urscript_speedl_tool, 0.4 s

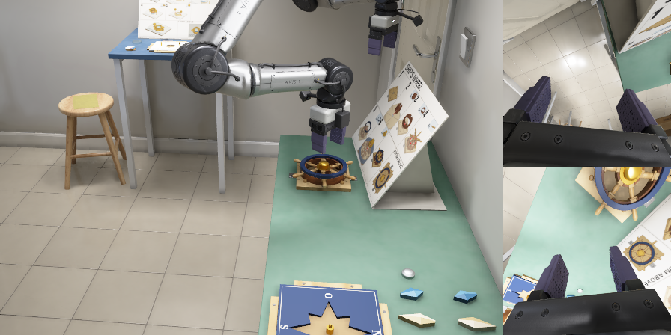R 189 593 1196, 0 100 0, 73 0 68, 60. L 413 491 1669, 0 100 -1, -62 -1 -79, 94. Base. Camera 770, 0 49 87, 100 0 0

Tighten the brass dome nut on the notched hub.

halt
